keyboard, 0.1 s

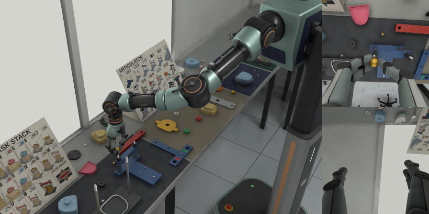R 431 884 1906, -69 25 68, -67 12 -73, 126, tips 0 -75 146, 12 74 147, -12 74 147. L -177 1070 1163, 1 100 0, 58 -1 81, 10, tips 0 13 144, 12 -14 146, -12 -12 146. Base. Camera 2019, 0 59 81, 100 0 0

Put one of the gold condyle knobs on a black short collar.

L> f1 x10
